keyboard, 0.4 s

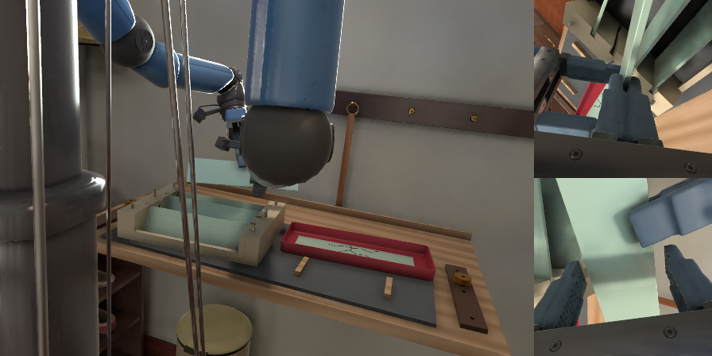R 4 236 917, -4 54 84, -3 -84 54, 77. L -36 216 935, 27 82 -51, -4 54 84, 4. Base. Camera 390, 2 26 97, 100 -9 0

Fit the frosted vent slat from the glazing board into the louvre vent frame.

R> d1 r15 s24 L> x4
